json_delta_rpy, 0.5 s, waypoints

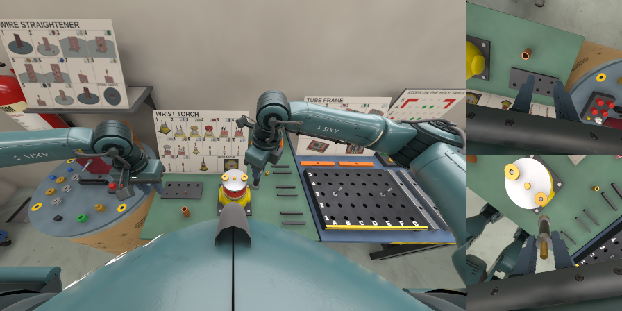R 381 -77 261, 1 0 -100, 81 -59 0, 23. L 341 242 218, 0 0 -100, -1 100 0, 30. Base. Head 0 49. Camera 108 0 643, 66 0 -75, 0 -100 0

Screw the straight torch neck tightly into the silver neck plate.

{"right": {"position": {"x": 15.0, "y": 40.0, "z": 30.0}, "rotation": {"roll": -0.2, "pitch": -0.4, "yaw": 20.8}, "grip": 0.00}, "left": {"position": {"x": -0.1, "y": 0.0, "z": -0.6}}, "base": {"forward": 0.0, "left": -0.1, "turn_left": 0.0}, "head": {"pan": -0.1, "tilt": -0.1}}
